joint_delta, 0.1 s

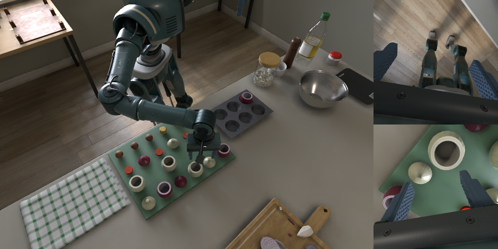R joints 62 74 -62 84 -97 91 -108, 445 -496 999, 0 1 -100, -90 -44 -1, 70. L joints 126 43 -96 108 120 -99 66, 380 163 1230, 0 0 -100, 0 -100 0, 110. Torso joints 469. Base. Camera 556 -894 1748, -23 54 -81, 92 39 0

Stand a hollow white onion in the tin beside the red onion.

R493513502455502488429500 B500500500
